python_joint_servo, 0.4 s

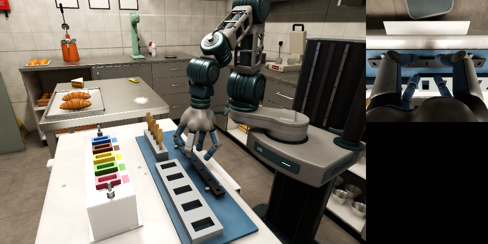R joints 58 -74 -1 134 2 44 -21, 423 -73 914, 6 -1 -100, 81 58 5, 59, tips 0 -40 157, 39 0 157, 0 38 157, -39 0 157. Torso joints 569. Base. Camera 776 420 1297, -48 -77 -41, -85 53 0
arm.servo_j([1.010, -1.285, -0.012, 2.331, 0.036, 0.763, -0.370])
arm.gripper.move(0.059)
arm.move_thumb(0.000, -0.040, 0.157)
arm.move_index(0.039, 0.000, 0.157)
arm.move_middle(0.000, 0.038, 0.157)
arm.move_ring(-0.039, 0.000, 0.157)
torso.move(0.569)
base.move(0.000, 0.000, 0.000)

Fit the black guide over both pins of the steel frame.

arm.servo_j([1.038, -1.315, 0.011, 2.319, 0.034, 0.749, -0.370])
arm.gripper.move(0.062)
arm.move_thumb(0.000, -0.041, 0.158)
arm.move_index(0.040, 0.000, 0.158)
arm.move_middle(0.000, 0.040, 0.158)
arm.move_ring(-0.040, 0.000, 0.158)
